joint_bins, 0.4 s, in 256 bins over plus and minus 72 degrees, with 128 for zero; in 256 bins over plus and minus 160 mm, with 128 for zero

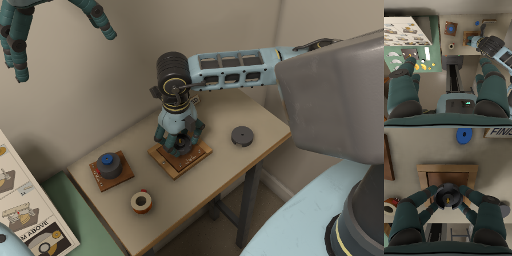R joints 67 28 -77 89 -110 91 -34, 495 -97 51, 0 0 -100, 5 -100 0, 37, tips 19 -26 130, 19 27 131, -19 28 131, -19 -26 131. L joints 132 14 -100 58 -55 111 -43, 485 86 446, 0 0 -100, 0 -100 0, 112, tips 19 66 131, 19 -66 131, -19 -66 131, -19 66 131. Torso joints 726. Base. Camera 46 187 765, 51 -36 -78, -62 -78 -4

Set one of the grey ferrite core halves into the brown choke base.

127 128 127 127 127 126 128 50 128 128 128 128 129 128 128 128 128 128 128 128 128 128 128 128 128 128 128 255 128 128 128 128 128 128 128 128 128 128 128 128 128 128 128 128
